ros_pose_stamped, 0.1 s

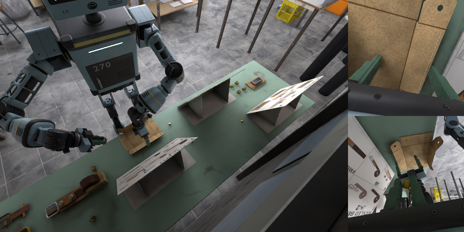R 452 -202 1015, -2 65 -76, -99 -13 -9, 17. L 449 0 826, 24 2 -97, 96 10 25, 91. Base. Camera 932 -102 1795, -46 30 -83, 50 86 3
right_pose: {position: {x: 0.4523, y: -0.2022, z: 1.0149}, orientation: {x: -0.716, y: 0.606, z: 0.230, w: 0.258}}
right_gripper: {position: 0.0166}
left_pose: {position: {x: 0.4490, y: -0.0001, z: 0.8263}, orientation: {x: 0.666, y: 0.736, z: 0.089, w: 0.086}}
left_gripper: {position: 0.0914}
base: {forward: 0.0000, left: 0.0000, turn_left: 0.000}

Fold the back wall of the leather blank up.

right_pose: {position: {x: 0.4529, y: -0.2025, z: 1.0143}, orientation: {x: -0.716, y: 0.606, z: 0.230, w: 0.258}}
right_gripper: {position: 0.0001}
left_pose: {position: {x: 0.4389, y: -0.0002, z: 0.8190}, orientation: {x: 0.666, y: 0.729, z: 0.117, w: 0.110}}
left_gripper: {position: 0.0816}
base: {forward: 0.0001, left: -0.0001, turn_left: 0.000}
